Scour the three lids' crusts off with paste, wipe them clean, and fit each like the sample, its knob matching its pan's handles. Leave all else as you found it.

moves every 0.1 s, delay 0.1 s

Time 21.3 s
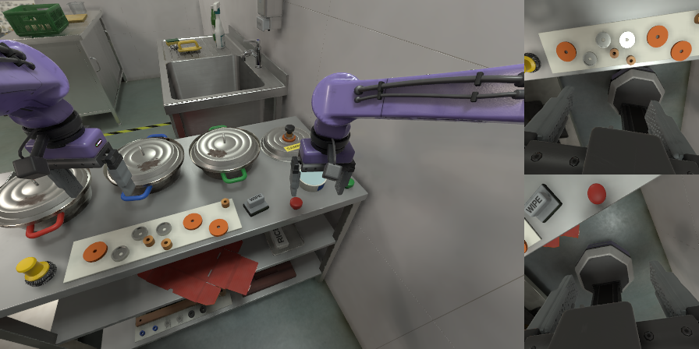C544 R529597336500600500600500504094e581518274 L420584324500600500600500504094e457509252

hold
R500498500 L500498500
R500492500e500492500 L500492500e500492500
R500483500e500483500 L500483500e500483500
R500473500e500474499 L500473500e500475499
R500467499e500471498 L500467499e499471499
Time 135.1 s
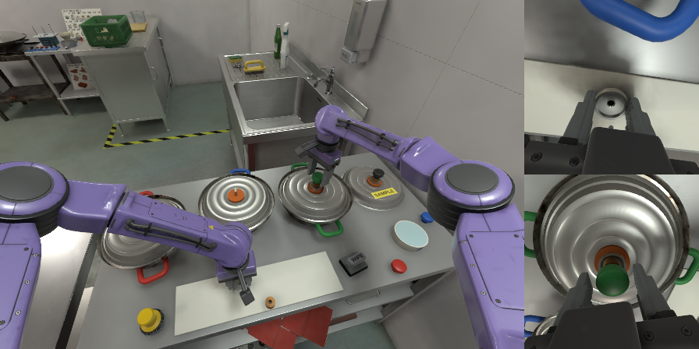C544 R545634383500600500565500424054e577567306 L482664310500600500598500519041e414561299

R500500500500423500500 L496450551e492486493
R500500501500423500500 L494458562e497495497
R500501501500423500500 L494465568e503500501
R500500500500423500500 L493469572e511503505
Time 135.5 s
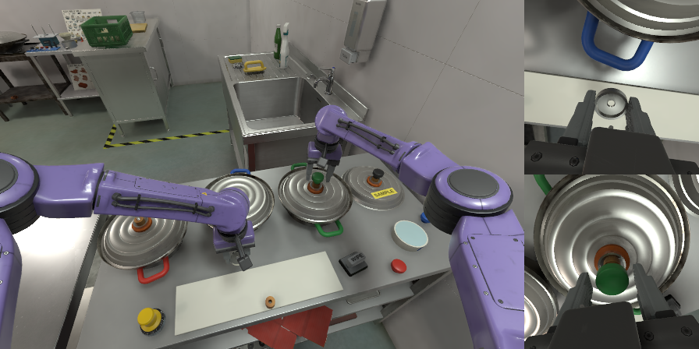C544 R545634383500600500600500497054e578570306 L481648324500600500598500519041e411555297

R500500500500423500500 L493471572e517506508
R500500500501423500500 L493472573e522508509
R500500500500423500500 L493474573e526512510
R500500500500423500500 L493477573e534516512
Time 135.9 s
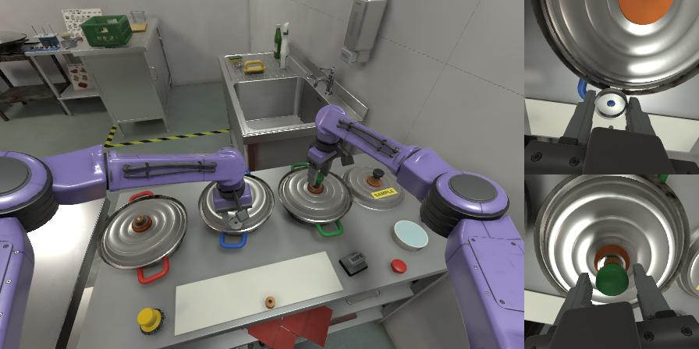C544 R545634383500600500570500572054e579573306 L479638346500600499598500519041e416556299

R500500500500423499500 L494485569e541521513
R500500500500423500500 L495492561e543525511
R500500500501423500500 L497498542e534519507
R500500499500423500500 L498500523e519512503
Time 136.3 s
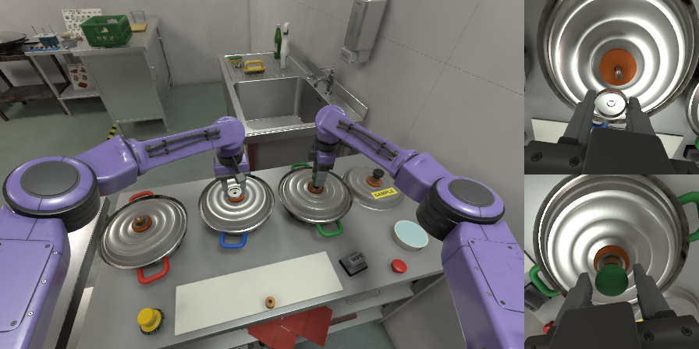C544 R545634383500600500494500600054e579576306 L477632368500600499598500519041e427562303

R500500499500423500500
R500499499500423500500e499510500
R499500500500423500500
R500500500500423500500
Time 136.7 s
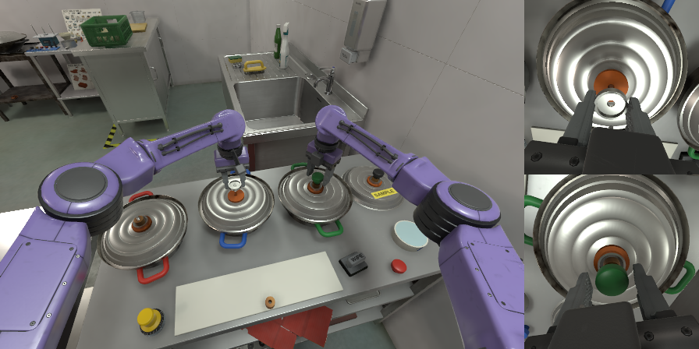C544 R545635383500600500423500563054e579579306 L477632374500600500598500519041e432565304

R500500500501423500500e501510499
R500500500501423500500
R500499500500423500500
R500500499500426500500
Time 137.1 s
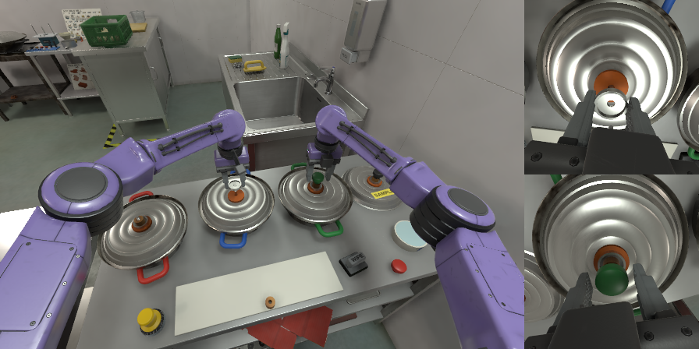C544 R545635383500600500401500486054e579582306 L477633374500600500598500519041e432565304

R500500500500439500500e499505500
R500500500500455500500
R500500500500473500500
hold
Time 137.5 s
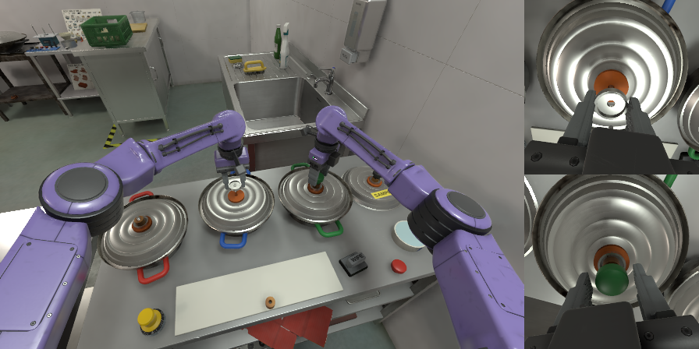C544 R545635383500600500434500425054e579583306 L477633374500600500598500519041e432566304

hold
hold
hold
hold
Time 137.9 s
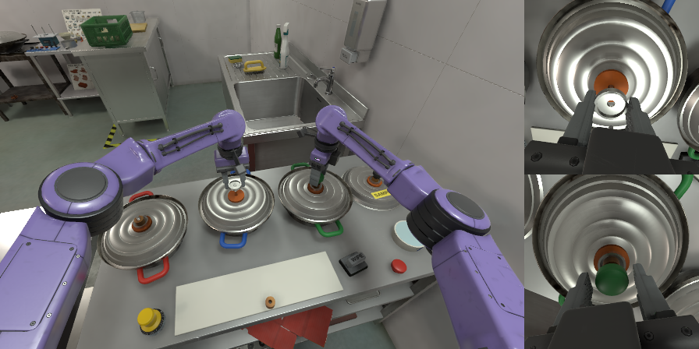C544 R545635383500600500443500418054e579583306 L477633374500600500598500519041e432565304

R500500500500501500460 L500504500
R500500500500502500460 L500508500
R500500500500502500460 L500512500
R500501500500504500500 L500513500
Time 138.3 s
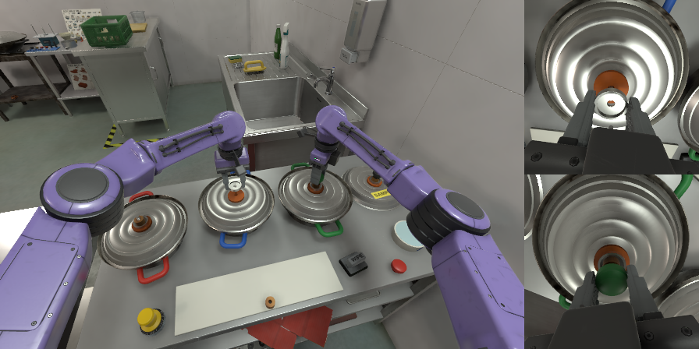C544 R545635383500600500443500418038e579583306 L477634374500600500598500519041e432566304

R500502500500508500500 L499516500
R500503500500516500500 L499519500
R500504500500533500500e501501499 L500520500
R500504500500550500500e501499500 L500519500
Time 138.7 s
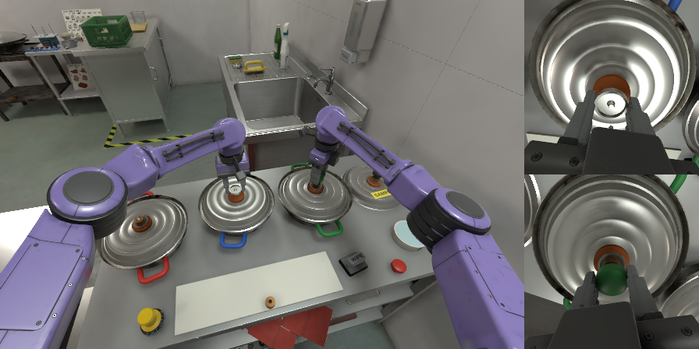C544 R545635383500600500435500424038e579583306 L476639374500600500598500519041e433568304

R500504500500564500500e501498500 L501514500
R500504500500570500500e502497499 L500509500500500500517
R500504500500572500500e502497499
R500504500500573500500
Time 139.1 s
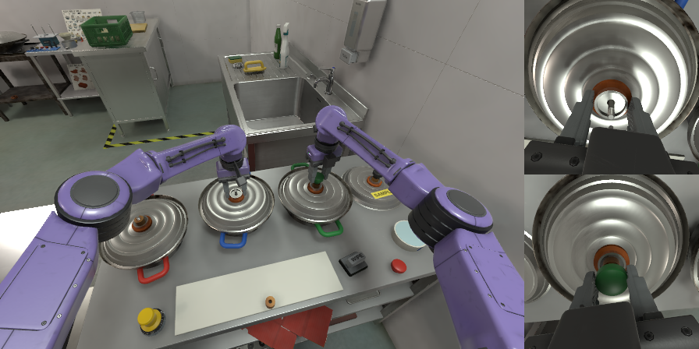C544 R545635383500600500402500479038e579582306 L477643374500600500598500519057e433570305

R500503499500573500500
R500503499500573500500 L500497500
R500503499500573500500e501494501 L501484499
R500503500500573500500 L503470494
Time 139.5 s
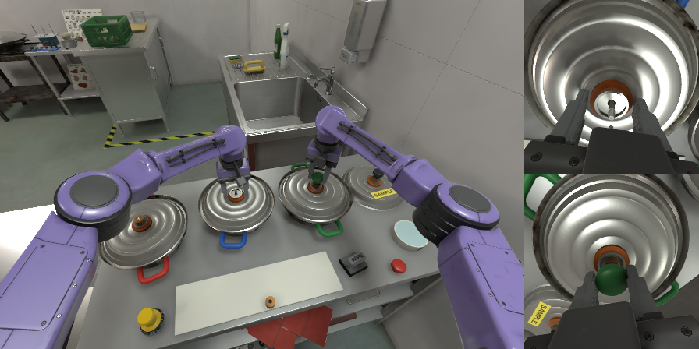C544 R545635383500600500416500554038e579579306 L476643374500600500598500519058e433570304

R499503500500573501500 L508467478500500500497
R499503500500573501500e499495500 L514474460e473469492
R499503500500574501500 L519491445e470471490
R499503500500573501500 L521504438500500500497e474479492
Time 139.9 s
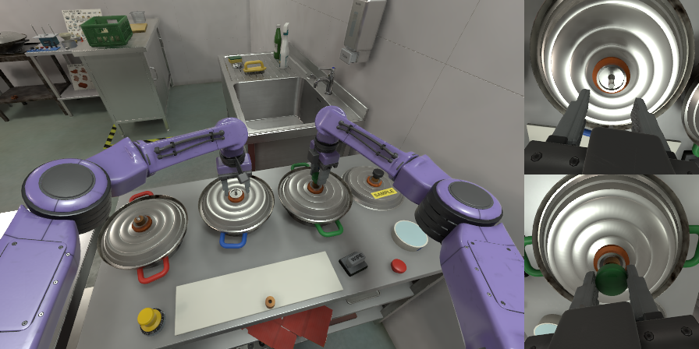C544 R545635383500600500478500597038e579577306 L479634367500600500598500519055e429563303

R499503500500573501500 L523515436e481484493
R499503500500573501500 L523521435e487490495
R499503500500573500500 L523524436
R499503500500573500500 L523525436499500500496
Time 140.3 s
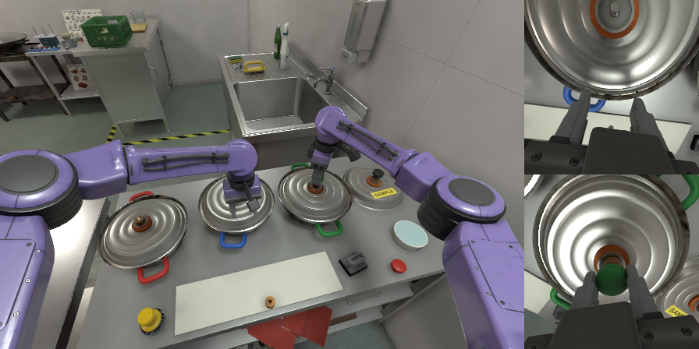C544 R545635383500600500553500585038e579575306 L486638347500600501598500519052e422557301

R499503500500573500500e499492500 L522525437e503494499
R499503500500573500500 L522525437
R500503500500573500500 L522526437
R500503500500573500500e498493500 L522526437499500499496e517498502
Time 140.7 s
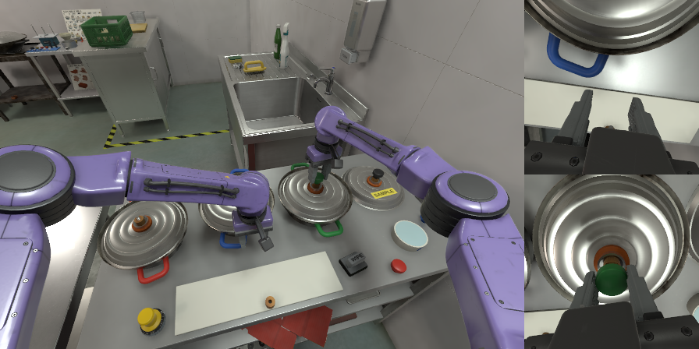C544 R545635383500600500597500524038e579572306 L493646328500600501598500519048e422555300

R500503500500573500500 L522527438e521500503
R500503500500574500500 L522526439e524504504
R500503500500574500500 L520525444
R500503500500573500500 L517522451
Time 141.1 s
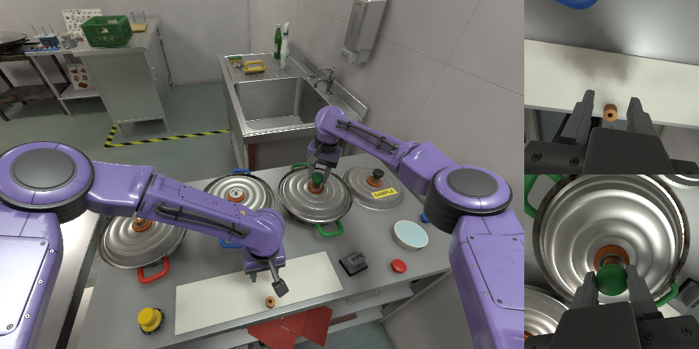C544 R545635383500600500586500448038e578570306 L500654308500600501598500520044e428554301

R500503500500573500500e497492499 L511515467
R500503500500573500500
R500503500500573500500
R500502500500571500500e496492500
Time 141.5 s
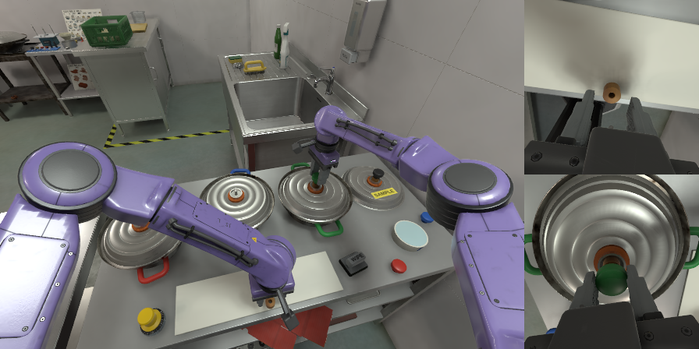C544 R545635383500600500524500403038e577566306 L503659298500600500598500520044e435554301

R500501500500559500500
R500500500500545500500 L500500500
R500500500500527500500
hold
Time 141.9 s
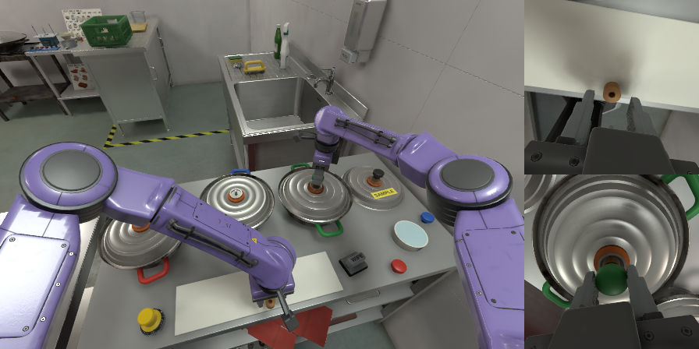C544 R545635383500600500464500407038e575564306 L504659297500600500598500520044e436554301

hold
hold
hold
R500500500500499500516 L500509501
L500517501e504512503
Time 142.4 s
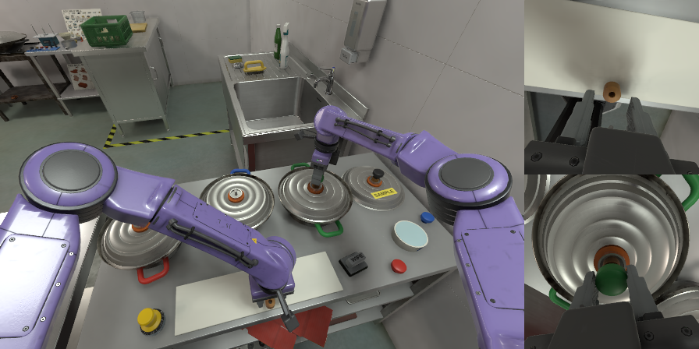C544 R545635383500600500457500410038e575564306 L504659297500600500598500519044e436554301

R500500500500498500500 L500522501e506516504
R500500500500497500500 L500519501e504516504
R500499500500492500500 L500513501e505509502
R500500499500484500500 L500508500500500500460e504504501
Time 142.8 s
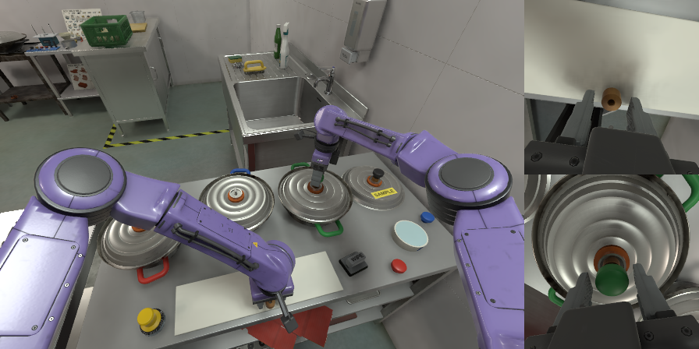C544 R545635383500600500458500409054e575564306 L504664298500600500598500519044e437558302

R500500499500465500500 L500504500500500500460e503501500
R500500499500447500500 L500501500500500500464e501500500
R500500500500432500500 L500500500e500501500
R500500500500426500500 L500497501e498500500
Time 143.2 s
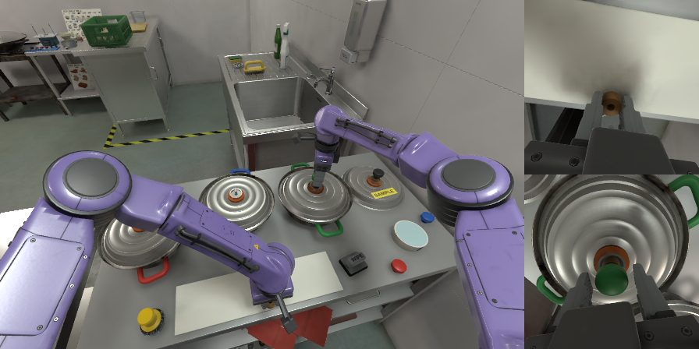C544 R545635383500600500487500401054e576565306 L504666298500600500598500520024e438559303

R500500501500423500500 L497484507e491493498
R500500500500423500500 L494470516e482486496
R500500500500422500500 L488463534e474485495
R500500499500423500500 L482464549e470489495
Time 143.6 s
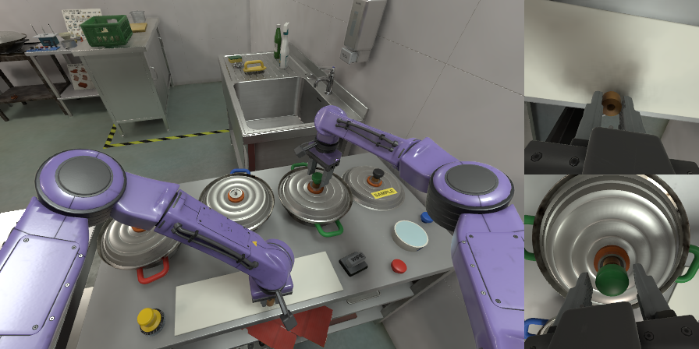C544 R545635383500600500562500422054e577568306 L503662299500600500598500520024e435557302

R500500500500423500500 L478468561e469494495
R500500500500423500500 L476470567e473499496
R500500501500422500500 L475472569e478502497
R500500500500422500500 L475472568e483503498
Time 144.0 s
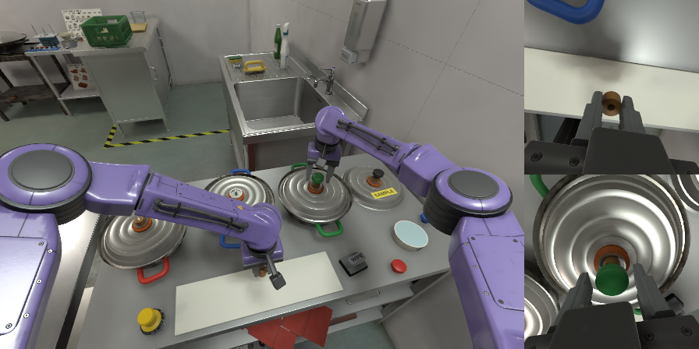C544 R545635383500600500600500493054e579571306 L497652316500600500598500520024e426555301

R500500500500422500500 L475472568e489504499
R500500500500423500500 L475472568e494505500
R500500500500423499500 L475472569e500507502
R500500500500423500500 L475472569e506509504
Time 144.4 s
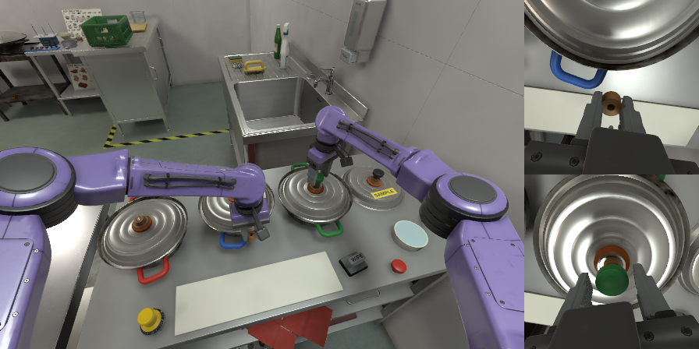C544 R545635383500600500572500570054e579574306 L490643337500600499598500520024e421556300

R500500499500423500500 L475472568e512510505
R500500500500422500500 L475474567e518513506
R500500500500422500500 L477479563e525517508
R500500500501422500500 L480487556
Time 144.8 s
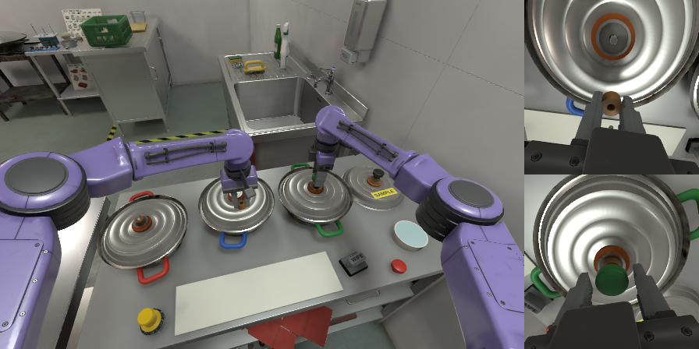C544 R545635383500600500497500600054e579577306 L482634359500600499598500520024e424559301

R500500500500423500500 L486493539
R500500500501423500500e501508500
R500500499500423500500 L497499508
R500500499500422500500e500512498
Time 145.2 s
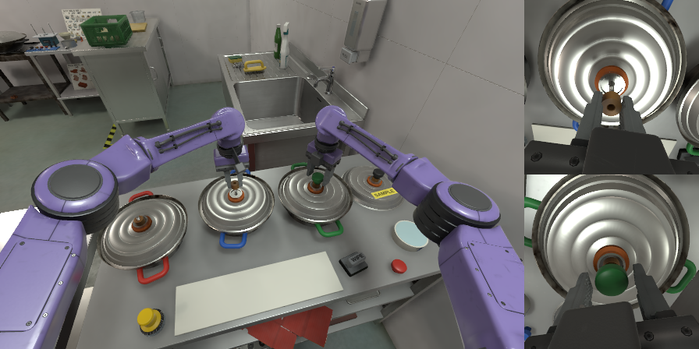C544 R545635383500600500424500565054e579579306 L477631373501600499598500520024e432564303

R500500499500422500500
R500500500500422500500
R500500500500423500500e499509499
R500500500501425500500
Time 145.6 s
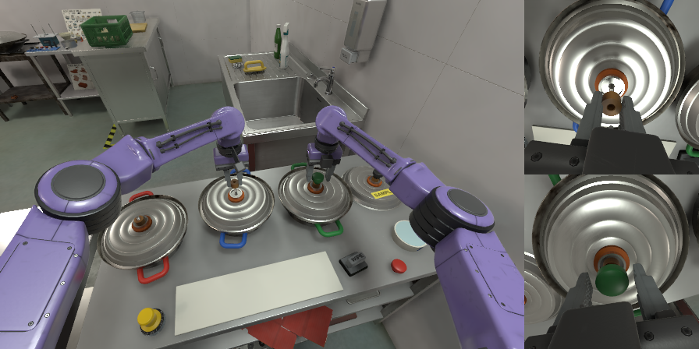C544 R545635383500600500401500487054e579582306 L476631374500600500598500519024e432564304

R500500500500438500500
R500500500500454500500
R500499500500473500500
hold
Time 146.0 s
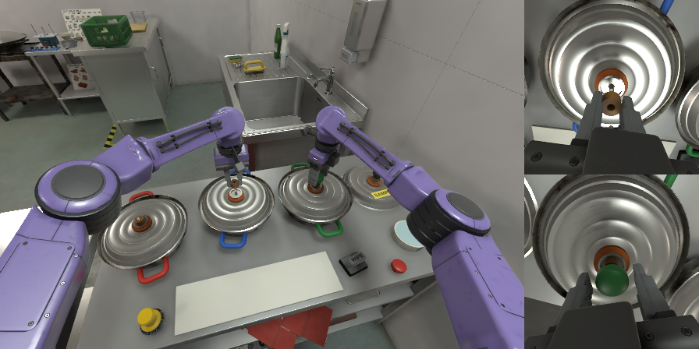C544 R545635383500600500434500425054e579584306 L476631374500600500598500520024e432564304

hold
hold
hold
R500500500500501500460 L500505500
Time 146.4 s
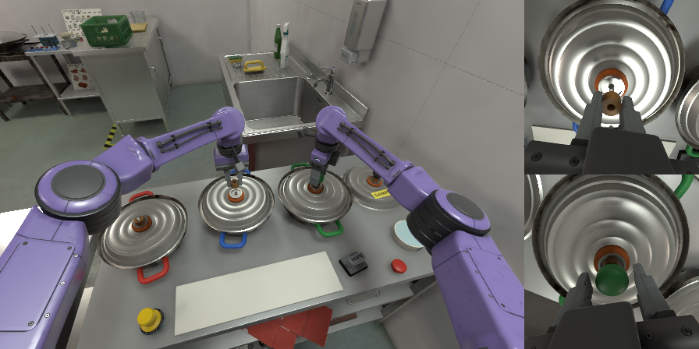C544 R545635383500600500443500418054e579584306 L476631374500600500598500520024e432564303

R500501500500502500460 L500510500
R500501500500503500460 L501513500
R500501500500504500490 L501514500
R500502500500508500490 L500516500
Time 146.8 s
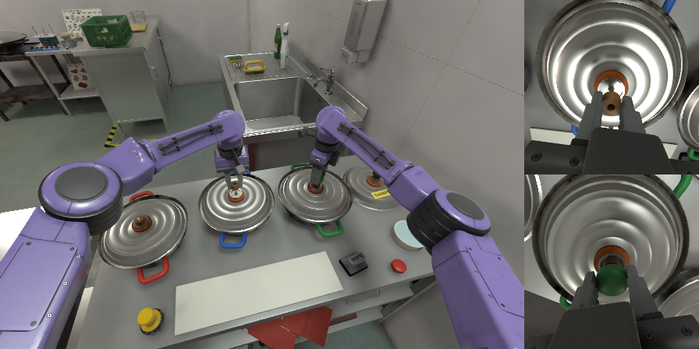C544 R545635383500600500441500419038e579584306 L477633374500600500598500520024e433565304

R500504500500516500490 L500517500
R500504500500535500500e500501500 L500518500
R500504500500553500500e500499501 L500516500
R500504500500568500500e501499500 L500513500
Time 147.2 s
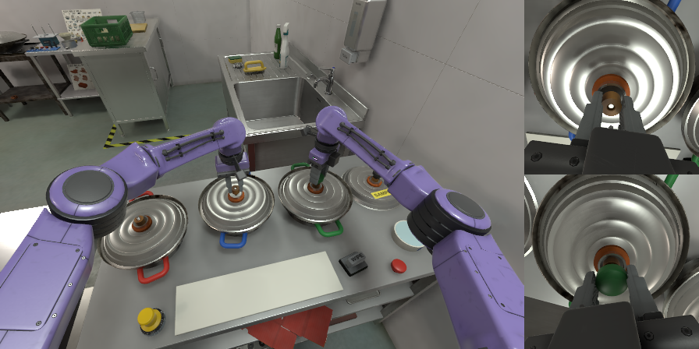C544 R545635383500600500425500433038e579583306 L477639374500600500598500520024e433567304

R500504500500575500500 L500508500500500500518
R500504500500577500500
R500504500500578500500e501492501
R500504500500578500500e501495500
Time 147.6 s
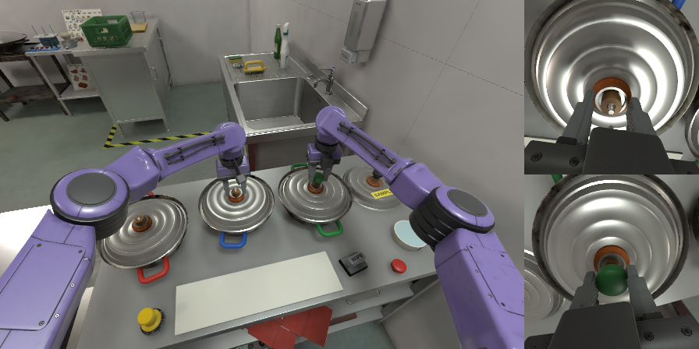C544 R545635383500600500400500505038e579582306 L477641374500600500598500520042e433569304

R500504500500578500500e500494501 L500498501
R500504500500578500500e500496500 L500489501
R500504500500578501500 L500479501
R500504500500579501500 L500471501
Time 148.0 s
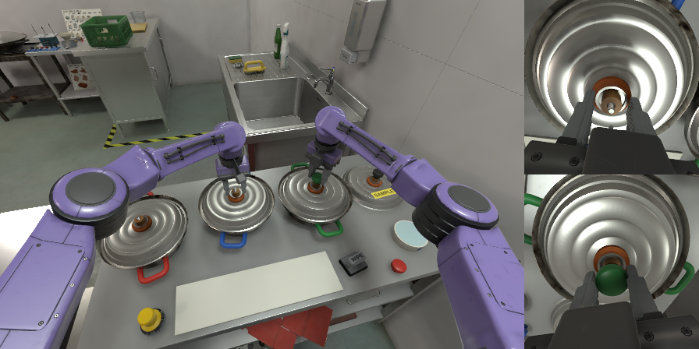C544 R545635383500600500436500577038e579580306 L477640374500600500598500520042e433569304

R500503500500579501500 L501470501e498489498
R500503500500579501500 L501477500e498492498
R500503500500578500500
R500503500500578500500e500493500
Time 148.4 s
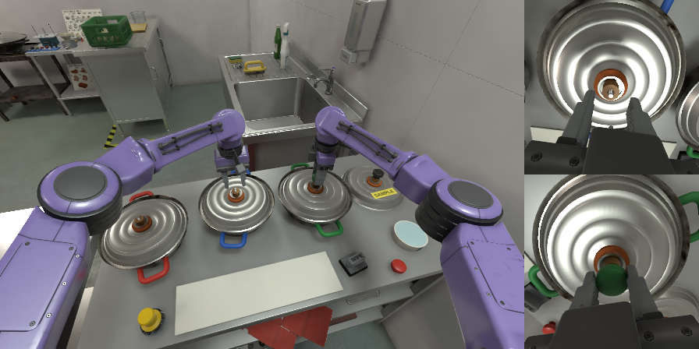C544 R545635383500600500515500599038e579577306 L477631374500600500598500520042e432565304

R500503500500578500500
R500503500500578500500
R500503500500578500500e499492500
R500503500500578500500
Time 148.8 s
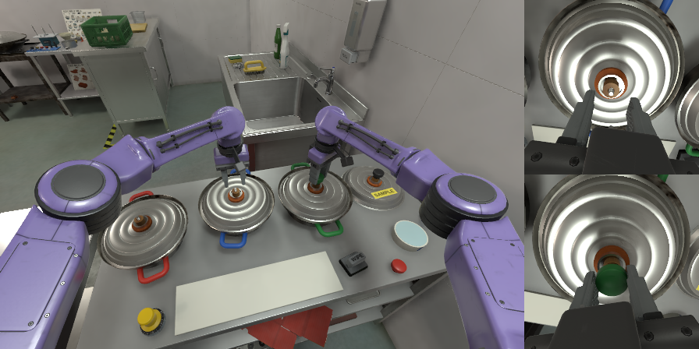C544 R545635383500600500583500556038e579574306 L477630374500600500598500520042e432564304

R500503500500578500500e499495500
R500503500500578500500
R500503500500578500500
R500503500500579501500
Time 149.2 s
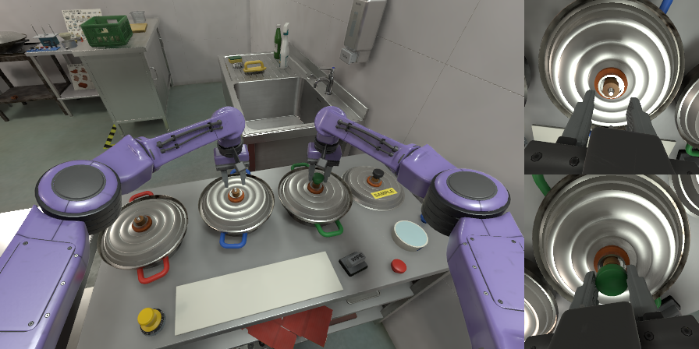C544 R545635383500600500597500476038e578571306 L477631374500600500598500520042e432564304

R500503500500579501500e498492500
R500503500500579501500
R500503500500578500500
R499503500500578500500e496491499
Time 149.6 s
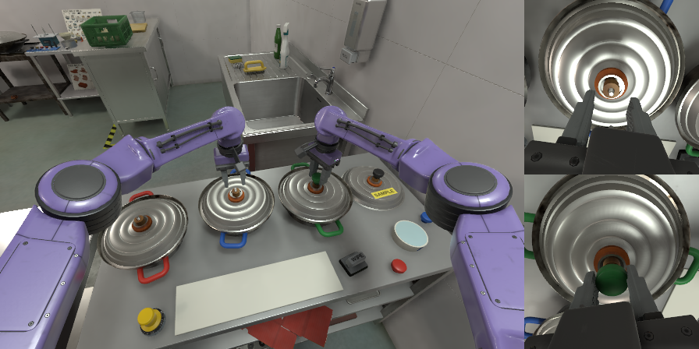C544 R545635383500600500547500412038e577568306 L477630374500600500598500520042e432564304

R499503500500576500500
R500502500500563500500
R500500500500547500500
R500500500500527500500
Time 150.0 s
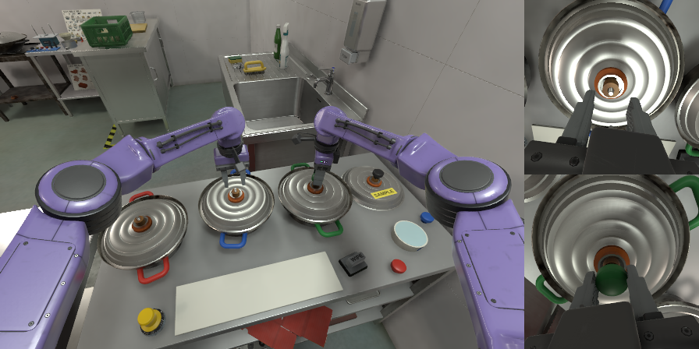C544 R545635383500600500473500404038e576565306 L477631374500600500598500520042e432564304

R500500500500514500500
hold
hold
hold
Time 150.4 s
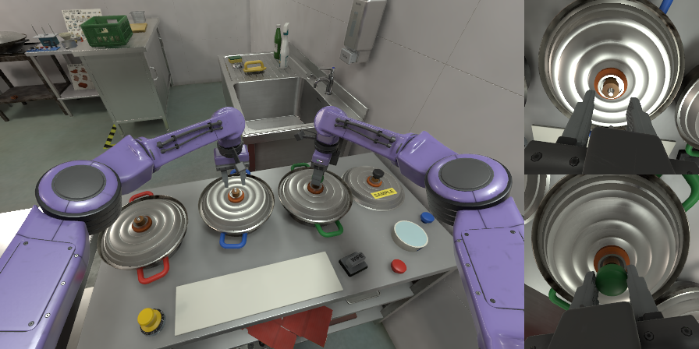C544 R545635383500600500457500410038e575564306 L477631374500600500598500520042e432564303

hold
R500500500500499500516 L508501501505510501497
L517503501511520501496
R500500500500498500500 L528504501516531501500
R500500499500497500500 L535505500520536499500e486496498
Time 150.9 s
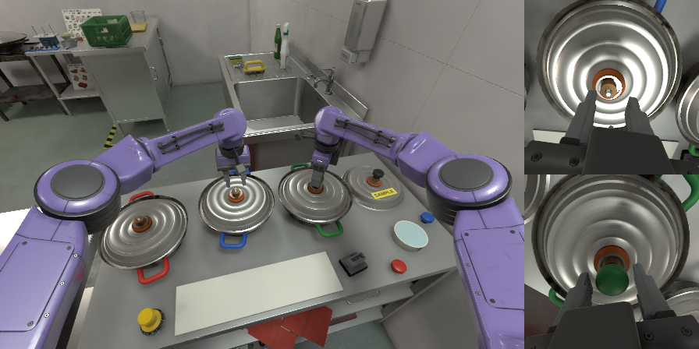C544 R545635383500600500457500410054e575564306 L479631374500600504599500512038e432564303

R500500499500492500500 L539505500521539497500e484500498
R500500500500484500500 L541505499521541495496e482506499
R499500500500465500500e505507500 L542505499521541492500e481511499
R499500500500446500500 L543505498520541490500e480515499
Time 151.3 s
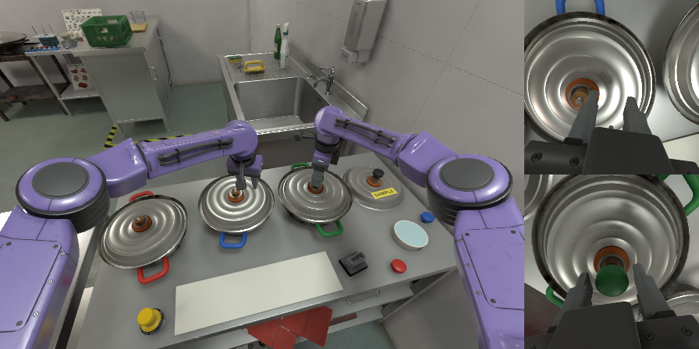C544 R545635383500600500464500407054e575564306 L490632374507597524596500472034e428562303

R500500500500432500500 L544504497519541488500e481524500
R500500500500426500500 L544504496518541486496
R500500500500424500500 L544504496516541484500
R500500500500423500500e505509499 L543506496514540483500
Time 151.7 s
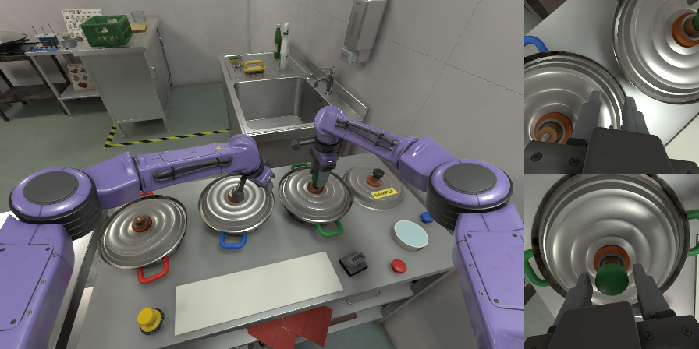C544 R545635383500600500525500403054e577567306 L503634373531589534575500433030e422568303

R500500500500422500500 L542509498510533484500
R500500500500422500500 L541513501507525487500
R500500500500423500500e504511499 L539518506504515492500
R501500500500423500500 L535521509
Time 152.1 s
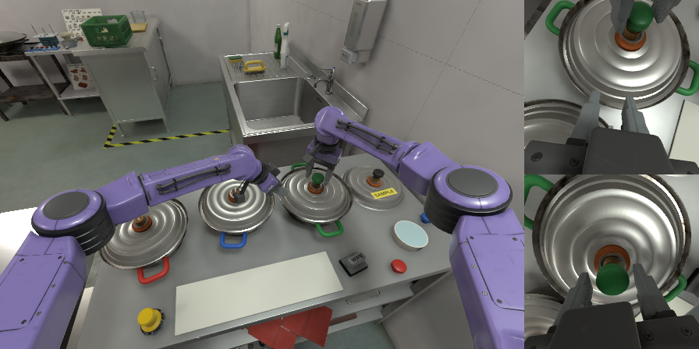C544 R545635383500600500589500454054e578570306 L517637372557577528544500410030e423581303

R501500500500423500500 L527520509
R500500500500423500500e502512500 L517518506
R500500500500422500500 L508515503
R499500499500423500500 L503512501
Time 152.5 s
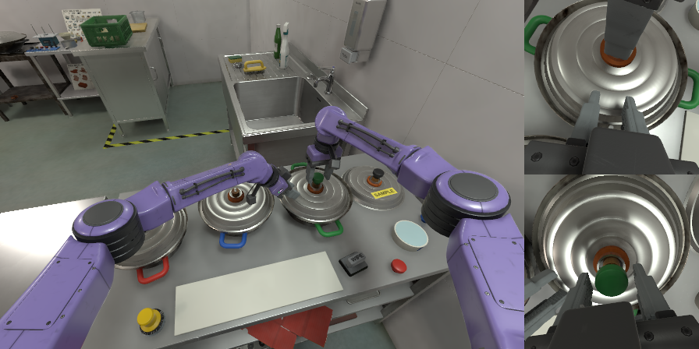C544 R545635383500600500594500534054e579572306 L526642375562575525537500407030e432587303

R500500500500422499500e501509500 L501509500
R500500500500423499500 L500508500500500500500
R501501501500422500500
R500501502500423500500e500509499
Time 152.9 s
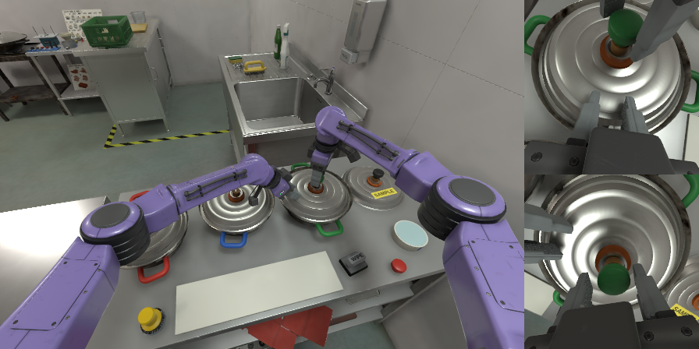C544 R545635383500600500538500593054e579576307 L527644376562574526538500407030e434588304

R500501501500423500500
R500501501500423500500e500511500
R500501502500422500500
R501502502500422500500
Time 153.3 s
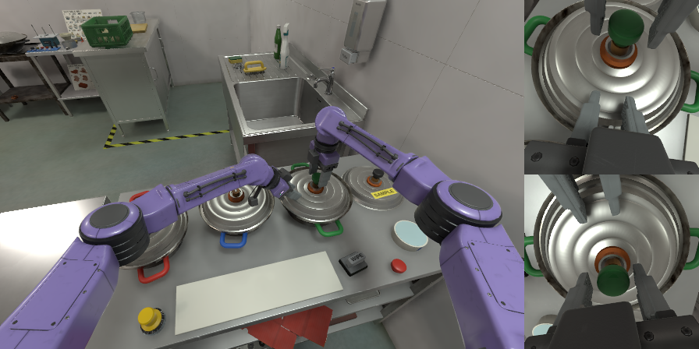C544 R545635383500600500457500590054e580578307 L527644376563573526538500407030e434589304

R501501502500422500500e498509501
R501501501500423500500
R500501501500423500500
R500501501500423500500e499509499
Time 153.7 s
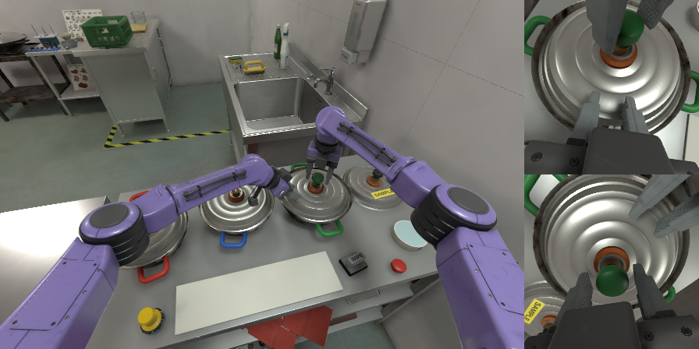C544 R545635383500600500404500528054e579581307 L527644376563573526538500407030e434589304

R500501501500423500500
R500501502500425500500
R500501502500438500500
R500501502500454500460e498505500
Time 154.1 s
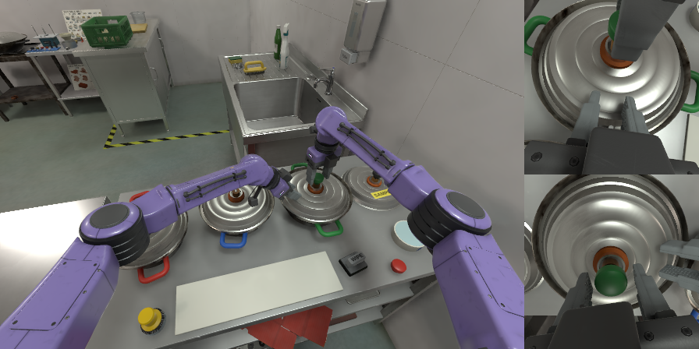C544 R545635383500600500414500449054e579583306 L527644376563573526538500407030e434589304

R500501502500474500460
R501502501500488500460
R499502501500497500490
R499503501500502500490
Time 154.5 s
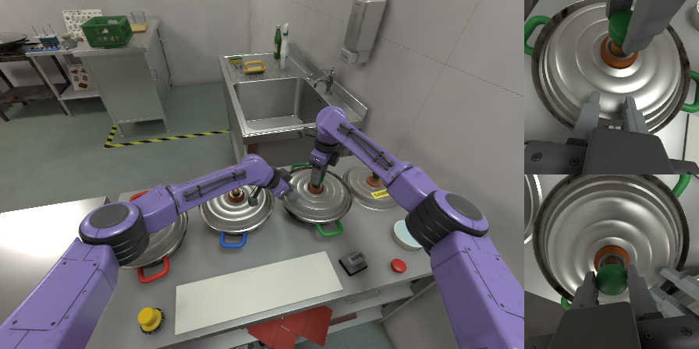C544 R545635383500600500441500419038e578584306 L527644376563574526538500407030e434589304

R499504501500508500490
R499505501500517500500
R499505501500536500500
R499505501500554500500e501498500
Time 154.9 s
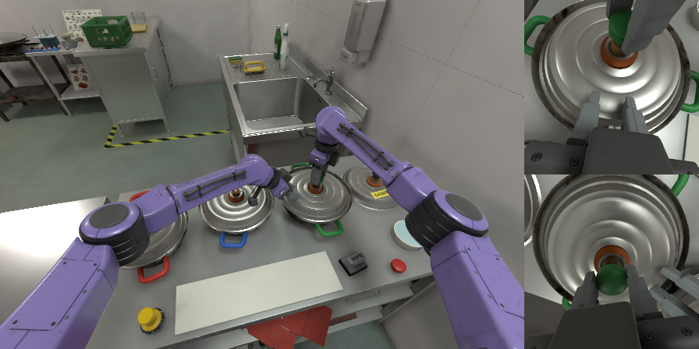C544 R545635383500600500437500423038e578584307 L527644376563574526538500407030e434589304

R499505501500569500500e502497499
R499505501500575500500e502497499
R499505501500578500500e502495499
R499505501500579501500e502493501
